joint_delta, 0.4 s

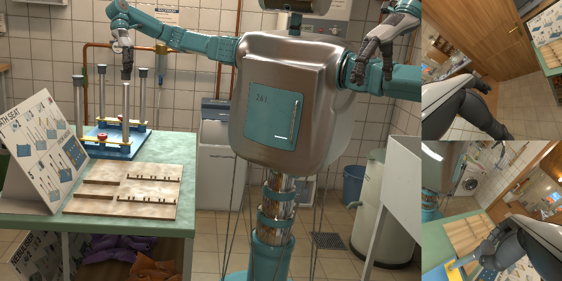R joints 102 104 -75 92 125 -98 -63, 288 -525 345, -1 1 -100, 50 87 0, 34, tips 15 21 124, 21 70 125, 4 70 125. L joints 88 77 -27 118 99 -107 27, 354 360 474, 1 0 -100, -97 26 -1, 96, tips 15 12 123, 21 -106 124, 4 -106 125. Torso joints 356. Base. Camera 1266 641 610, -75 -58 -33, -63 77 8

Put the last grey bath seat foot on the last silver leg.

R491498483489511508489485t501510498i500493499m500498499
